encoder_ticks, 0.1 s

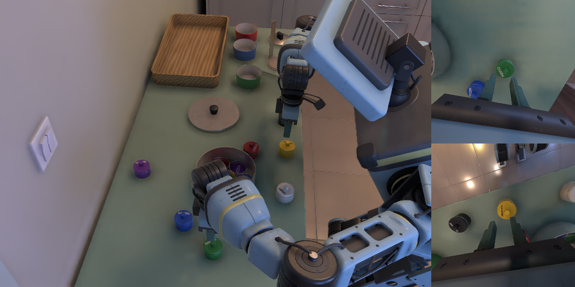R joints 116 47 -81 136 92 -96 89, 359 -171 94, 0 0 -100, 1 100 0, 30. L joints 136 45 -107 99 100 -83 52, 532 244 100, 0 0 -100, 0 100 0, 30. Torso joints 353. Base. Camera 419 854 1049, 12 -69 -71, -99 -16 -1
3367,2585,1128,3595,3089,953,3062,30,3595,2560,834,3180,3183,1108,2644,30,353,0,0,2048

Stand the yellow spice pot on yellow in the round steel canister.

3363,2571,1105,3608,3071,970,3088,30,3577,2565,827,3179,3165,1125,2639,30,354,0,0,2048
